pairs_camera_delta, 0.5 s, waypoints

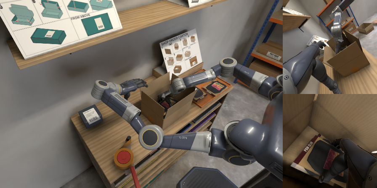R 164 80 1150, 14 82 56, -61 -38 69, 96, tips 16 -18 120, 21 113 121, 4 112 121, -13 111 119, -28 104 102. L -29 16 909, 29 50 82, -72 68 -15, 96, tips 15 36 106, 21 -129 107, 4 -130 108, -12 -131 104, -31 -125 83. Base. Camera 932, 0 -71 -70

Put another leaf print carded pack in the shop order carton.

R: position x=+1 y=+0 z=+1 rotation rx=+0.0 ry=+0.4 rz=-0.4 thumb thumb_x=-3 thumb_y=+10 thumb_z=+2 index index_x=-1 index_y=-16 index_z=+5 middle middle_x=+1 middle_y=-4 middle_z=+1 ring ring_x=+1 ring_y=-6 ring_z=+2 little little_x=+0 little_y=+1 little_z=+0 | L: position x=+0 y=+0 z=+0 thumb thumb_x=+0 thumb_y=+0 thumb_z=+0 index index_x=+0 index_y=+0 index_z=+0 middle middle_x=+0 middle_y=+0 middle_z=+0 ring ring_x=-1 ring_y=-1 ring_z=+0 little little_x=+0 little_y=+0 little_z=+0 | base forward=+0 left=+0 turn_left=+0.0
